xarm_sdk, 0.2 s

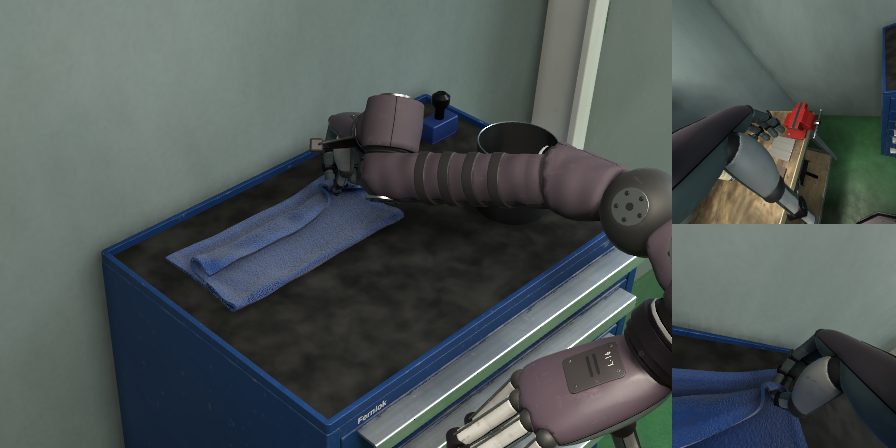R 585 -878 990, 17 -22 -96, 22 -94 25, 2, tips 13 30 140, 20 47 141, 4 48 142, -13 42 136, -27 45 120. L 411 -51 1264, 0 0 -100, -100 0 0, 114, tips 15 24 137, 21 -109 141, 4 -109 141, -13 -110 136, -28 -111 118. Camera 584 534 1916, 0 -81 -58, -100 -1 2
right.set_servo_cartesian([585.4, -877.8, 990.4, 165.4, -6.3, 14.6])
right.set_gripper_position(14)
right.move_thumb(12.9, 30.4, 140.3)
right.move_index(20.5, 47.0, 141.3)
right.move_middle(4.2, 47.5, 141.6)
right.move_ring(-12.6, 42.0, 135.8)
right.move_little(-27.5, 44.9, 120.3)
left.set_servo_cartesian([411.5, -51.2, 1264.2, 179.9, 0.1, -90.0])
left.set_gripper_position(850)
left.move_thumb(15.0, 24.4, 137.4)
left.move_index(21.1, -109.3, 140.6)
left.move_middle(4.0, -109.3, 140.5)
left.move_ring(-12.6, -110.0, 135.9)
left.move_little(-28.1, -111.1, 118.1)

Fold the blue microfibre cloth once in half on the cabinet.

right.set_servo_cartesian([583.5, -876.3, 988.6, 167.0, -5.7, 14.4])
right.set_gripper_position(0)
right.move_thumb(15.4, 32.9, 138.3)
right.move_index(21.0, 52.0, 139.8)
right.move_middle(4.2, 53.6, 140.1)
right.move_ring(-13.1, 53.6, 136.3)
right.move_little(-27.5, 55.6, 120.9)
left.set_servo_cartesian([411.4, -51.2, 1264.2, 180.0, 0.0, -90.0])
